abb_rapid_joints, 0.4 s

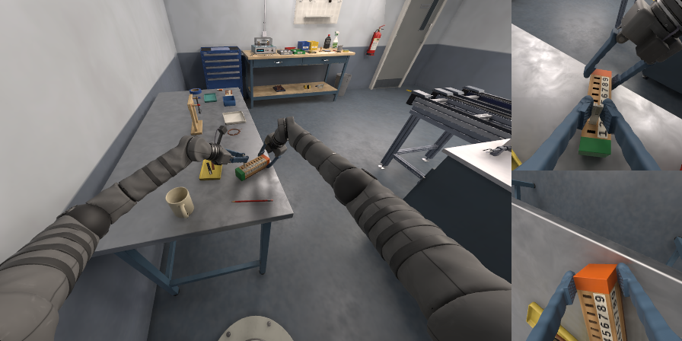R joints 71 4 -59 39 -141 78 54, 782 -34 33, 34 29 -89, -68 -59 -45, 58. L joints 56 34 -57 87 -124 52 -24, 708 68 101, 53 -62 -57, -76 -65 0, 12. Camera 103 2 583, 73 1 -68, 2 -100 0
T_ROB_R: MoveAbsJ [70.8,4.3,-58.6,38.8,-141.4,78.4,54.3], vmax, fine, tool0;
T_ROB_R: g_MoveTo 58.2;
T_ROB_L: MoveAbsJ [55.9,34.2,-56.7,87.2,-124.2,52.5,-24.1], vmax, fine, tool0;
T_ROB_L: g_MoveTo 11.5;

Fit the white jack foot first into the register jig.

T_ROB_R: MoveAbsJ [70.3,4.3,-58.4,38.7,-141.4,77.5,54.5], vmax, fine, tool0;
T_ROB_R: g_MoveTo 54.4;
T_ROB_L: MoveAbsJ [58.1,34.6,-56.6,88.4,-124.2,54.8,-23.2], vmax, fine, tool0;
T_ROB_L: g_MoveTo 0.0;
